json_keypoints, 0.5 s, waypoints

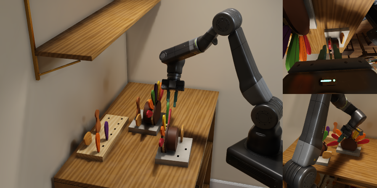R 479 183 173, -33 42 -84, -78 -63 -1, 22. Base. Camera -725 1341 1046, 70 -56 -44, -63 -77 -2
{"arm": {"points": [518.8, 132.6, 274.3, 495.3, 196.6, 173.3, 462.7, 170.2, 172.9]}, "base": [0.0, 0.0, 0.000]}

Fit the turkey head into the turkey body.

{"arm": {"points": [516.1, 185.2, 350.7, 510.8, 257.5, 248.2, 469.2, 197.8, 234.9]}, "base": [-0.1, 0.0, 0.000]}
